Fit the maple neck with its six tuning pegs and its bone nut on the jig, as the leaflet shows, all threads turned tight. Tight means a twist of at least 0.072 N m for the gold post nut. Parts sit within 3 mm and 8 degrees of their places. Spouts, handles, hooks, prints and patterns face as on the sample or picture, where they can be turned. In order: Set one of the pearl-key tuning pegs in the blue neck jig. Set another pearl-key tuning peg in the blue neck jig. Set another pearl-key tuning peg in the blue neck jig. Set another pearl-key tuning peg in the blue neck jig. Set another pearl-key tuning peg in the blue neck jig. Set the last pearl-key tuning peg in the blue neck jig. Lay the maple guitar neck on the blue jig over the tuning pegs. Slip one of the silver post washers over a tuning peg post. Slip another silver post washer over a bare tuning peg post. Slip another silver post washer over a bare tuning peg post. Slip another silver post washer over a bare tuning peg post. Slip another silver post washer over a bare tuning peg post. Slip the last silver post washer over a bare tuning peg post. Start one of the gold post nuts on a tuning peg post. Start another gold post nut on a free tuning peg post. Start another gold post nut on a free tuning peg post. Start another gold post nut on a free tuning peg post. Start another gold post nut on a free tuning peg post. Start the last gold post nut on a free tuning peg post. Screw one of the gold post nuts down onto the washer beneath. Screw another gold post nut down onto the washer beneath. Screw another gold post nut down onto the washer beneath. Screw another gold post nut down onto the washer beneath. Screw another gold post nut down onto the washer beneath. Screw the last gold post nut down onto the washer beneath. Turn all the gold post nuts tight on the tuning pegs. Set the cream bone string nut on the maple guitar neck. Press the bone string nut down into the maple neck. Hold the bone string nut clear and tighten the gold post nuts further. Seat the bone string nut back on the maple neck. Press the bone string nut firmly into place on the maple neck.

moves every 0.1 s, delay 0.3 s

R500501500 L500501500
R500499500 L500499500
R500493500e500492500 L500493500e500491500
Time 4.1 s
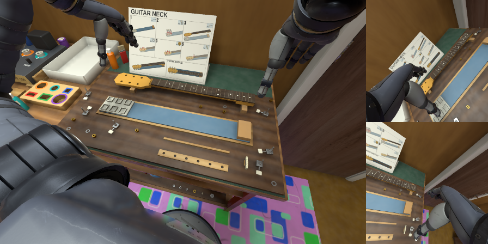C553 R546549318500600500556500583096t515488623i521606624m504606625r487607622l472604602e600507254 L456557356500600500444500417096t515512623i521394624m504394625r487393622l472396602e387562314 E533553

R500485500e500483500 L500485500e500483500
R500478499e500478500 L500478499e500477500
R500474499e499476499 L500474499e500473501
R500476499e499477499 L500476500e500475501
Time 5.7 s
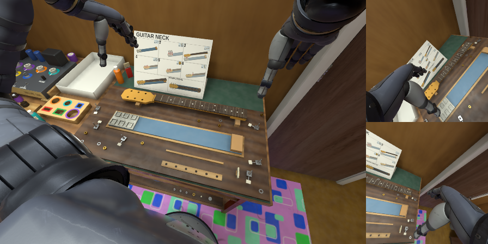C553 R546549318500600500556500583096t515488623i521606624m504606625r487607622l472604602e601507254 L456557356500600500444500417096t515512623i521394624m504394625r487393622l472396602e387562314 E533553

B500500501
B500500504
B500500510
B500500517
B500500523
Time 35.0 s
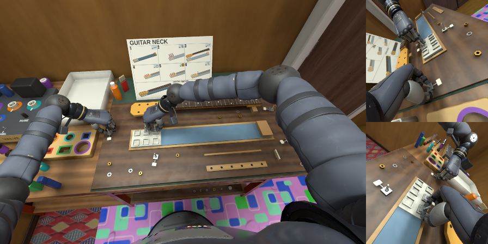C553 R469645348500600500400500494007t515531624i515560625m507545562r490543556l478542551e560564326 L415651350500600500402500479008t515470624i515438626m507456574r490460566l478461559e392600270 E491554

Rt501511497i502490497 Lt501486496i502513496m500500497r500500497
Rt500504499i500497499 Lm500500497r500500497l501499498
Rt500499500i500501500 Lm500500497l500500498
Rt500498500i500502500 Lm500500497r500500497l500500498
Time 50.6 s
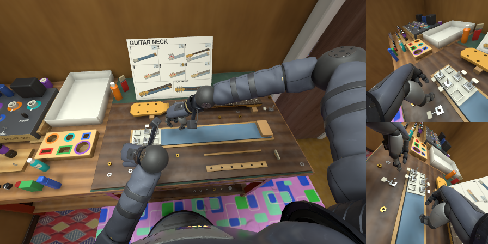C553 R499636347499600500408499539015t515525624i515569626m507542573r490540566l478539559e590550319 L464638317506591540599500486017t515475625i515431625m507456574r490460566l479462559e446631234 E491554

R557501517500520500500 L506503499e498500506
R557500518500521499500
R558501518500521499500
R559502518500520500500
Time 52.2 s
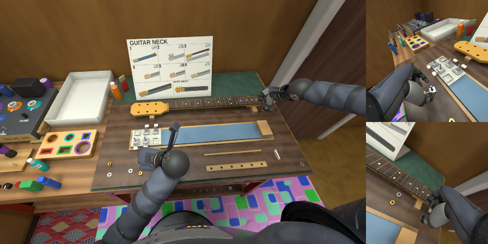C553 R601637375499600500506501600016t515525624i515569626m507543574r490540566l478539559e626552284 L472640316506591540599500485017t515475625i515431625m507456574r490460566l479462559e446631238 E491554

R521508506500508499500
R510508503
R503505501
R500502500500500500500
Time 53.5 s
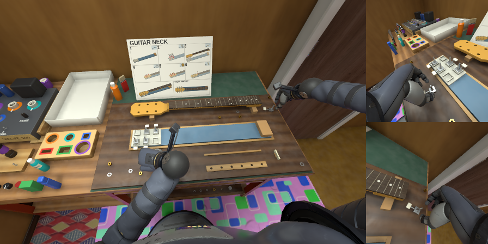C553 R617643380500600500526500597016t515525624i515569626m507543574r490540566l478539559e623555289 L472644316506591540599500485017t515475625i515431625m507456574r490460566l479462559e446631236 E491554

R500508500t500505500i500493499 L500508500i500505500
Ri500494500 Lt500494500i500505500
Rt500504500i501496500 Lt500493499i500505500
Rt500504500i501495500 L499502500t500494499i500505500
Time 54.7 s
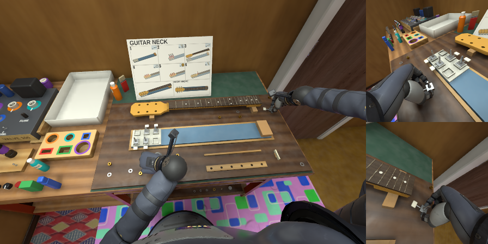C553 R616651381500600500524500597006t515531624i516560625m507544571r490540563l479539556e621558292 L471651317506591540599500485006t516468624i515438625m507456571r490460563l479461557e444631234 E491554

R498491499500499500500m500500497r500500497l500500498 L499492501500502500500m500500497l500500498e496500505
R492486496500495500500 L497487503500508500500m500500497r500499498l500499498e487500505
R484482492500491500500m500500497l500501498 L494484505500515500500e478499504
R475475487500485500500t502514496m500500497r499501498 L491480509500525500500e465498504
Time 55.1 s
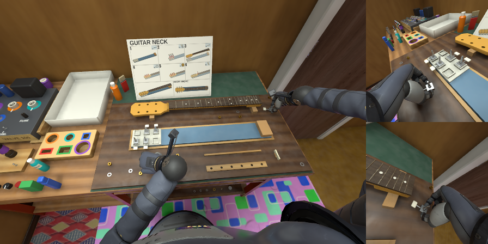C553 R616650381500600500524500597006t515531624i516560625m507544568r491540560l480539554e622557291 L471650317506592540599500485007t515468625i516437626m507456568r490460560l479461554e444631235 E491554

R466469483500480500500 L488477513500534500500t500494498r499498499e452495506
R458467479500475500500 L486476516500540499500t500493498i501507498l500499500e441489508
R452469477500472500500m500501499r500502499l500501499 L485479517500543499500e435482510
R448476475500470500500 L485484517500544500500t501491497i501509497m500500499l500499499e433475510
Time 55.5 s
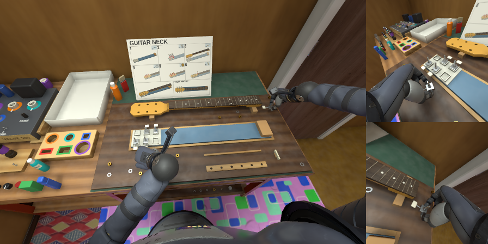C553 R608641377500600500507500600006t515531624i516560625m507544564r490540557l479540552e626553284 L469643320517592536591500458007t515468625i516437626m507456565r490459558l479460553e430630238 E491554

R445484473500468501500 L486490517500544500500t501490497i501510497m500499498r500499499e435468511
R444493473499467501500 L487495518500544499500t501488496i501511496r500499498e439462513
R443499473499466500500 L487499518500544499500t502487496i502512496l500500499e447459517
R441501473500466500500 L486500519500544499500t501486496i502514496e458460522
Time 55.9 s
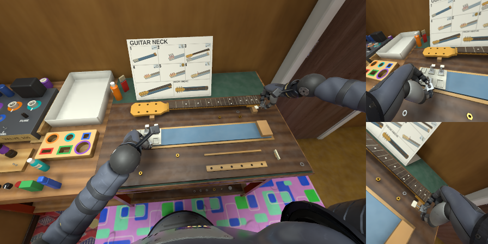C553 R588628367501600500466500594007t515531624i515561625m507545563r490542556l478541551e629550279 L464634327535592519548500412006t515468624i515438625m507456565r490458558l478458552e403620243 E491554

R442501472500466501500 L486501520500544499500m500500499e472464528
R443501471499466501500 L486501520500544499500e487472534
R443502472499466501500 L487501520499544499500e501482539
R444502473499467500500 L489501519499544499500
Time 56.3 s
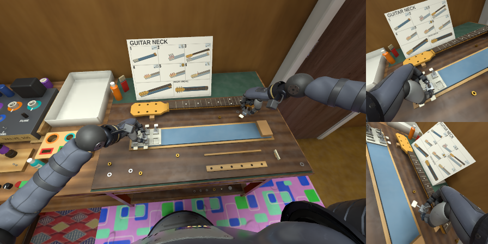C553 R563627356501600501425500567007t515531624i515561625m507545563r490542556l478541551e627550284 L459633333539592493484499401006t515467624i515438625m507455563r490457556l478458551e385603253 E491554

R448501475500469500500e476504531 L491501518500544499500
R456501478500474501500e477502527 L491502517500545499500
R465501482500480501500 L491504516500544499500
R477501487499486500500 L493511514501537499500
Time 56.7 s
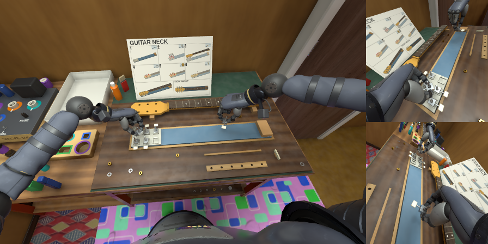C553 R539627344501600500403501523007t515531624i515561625m507545563r490542556l478541551e619551296 L453633341527591470428499431006t515468624i515438625m507455563r490457556l478458551e390597271 E491554

R486501492499491500500 L495518510501529500500
L496520505500517501500
R498501499 L497516502500507501500
L498510500t502488496i502512496
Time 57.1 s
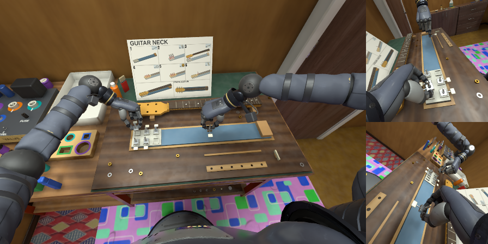C553 R525628338501600500400501495007t515531624i515561625m507545563r490542556l478541551e612552303 L449637346508591460402501483006t515468624i515438625m507455563r490457556l478458551e406590290 E491554

L499504499501501500500t501493498i501507498
Lt501494498i501506498m500500501
L500502500r500500501l501500501
Lm500501502r500501501
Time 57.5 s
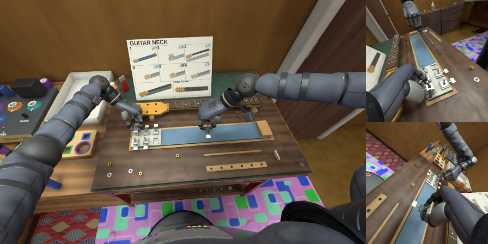C553 R524627337500600500400500494007t515531624i515561625m507545563r490542556l478541551e612553304 L448642348503591459400500494007t515468624i515438625m507455563r490457556l478458551e409590293 E491554

Lr500501501
R500500500
hold
hold
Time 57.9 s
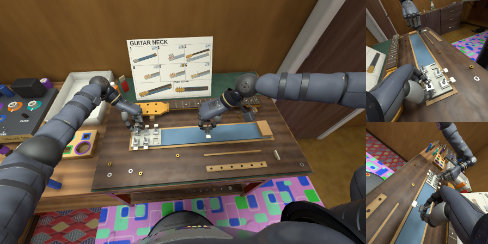C553 R524628337500600500400500494007t515531624i515561625m507545563r490542556l478541551e612553304 L448642348502591460400500494007t515468624i515437625m507456564r490458557l478458552e409590293 E491554

hold
L500504501500498500500
L501508502
L501509501500498500500
L501508500
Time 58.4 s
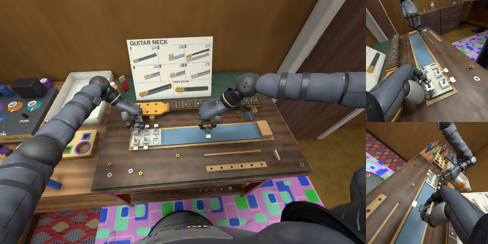C553 R524627338500600500400500494007t515531624i515561625m507545563r490542556l478541551e612553304 L448643348503591460400500493007t515468624i515437625m507456564r490458557l478458552e409590293 E491554

L500506499
L500504499
hold
Li501507498
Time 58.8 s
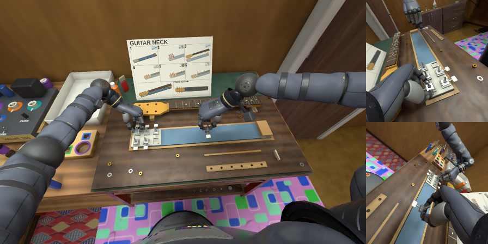C553 R524627338500600500400500494007t515531624i515561625m507545563r490542556l478541551e612553304 L449646348504591460400500491007t515468624i515437625m507456564r490458557l478458552e410591293 E491554

Lt501491498i501508498
Lt501490497i501510497m500499499r500499499l500500499
R499501500 Lt501492498i501508498
R493503500 Lt500497499i500503499m499500500r500500499l501500500
R485505500 Lt500501500i500499500m500501501r500501501l500500501
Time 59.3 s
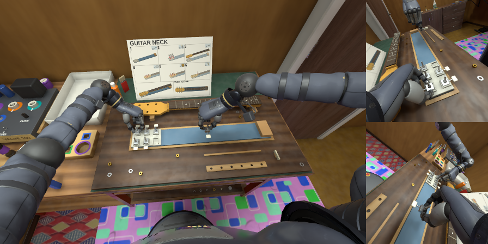C553 R524627338500600500400500494007t515531624i515561625m507545563r490542556l478541551e612553304 L449646348504591460400500491007t516468624i515438625m507455564r490457557l478458552e410591293 E491554

R471509499 Lt500502500i500498500
R458512498e468502525 L499500500t500503500i500497500
R446515497e457501530 L499495500
R440516498e449504530 L499487499
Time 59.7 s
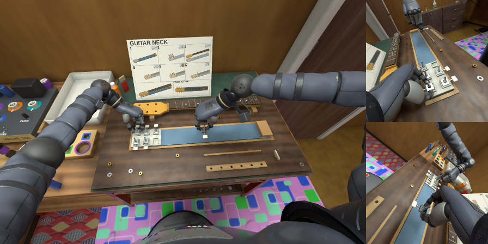C553 R518629338500600500400500494007t515531624i515561625m507545563r490542556l478541551e607554308 L449646348503591460400500491009t516470624i515436625m507456565r490458557l478458552e410591293 E491554

R437517497e446509526 L497478497501500500500t500501500m500500504r500500502l501502502
R438517497e445510521 L493472494503500500500t500503500i500498500m499500506r500500504l500501503
R444515497e446509516 L483471486507500501500i500498500m499500506r500501503l501503504
R452513497e455508510 L473474476511500501500i500498500m500500505r500500502l501502503
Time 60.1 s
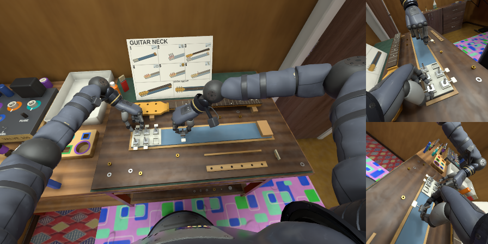C553 R493635337501600499400501494007t515531624i515561625m507545563r490542556l478541551e586555321 L448640347503592460400500491012t515472624i515434625m507456566r490458558l478459553e407590291 E491554

R465509498501500501500e469507505 L462482467515500501500r500500502l501501503
R479505499e482505502 L456490462518500501500t500501500m500500502r500500502
R491503500e491501501 L458496463518500502500m500500502r500500502
R498502499e498501500 L466500469515500502500r500500502l500500501
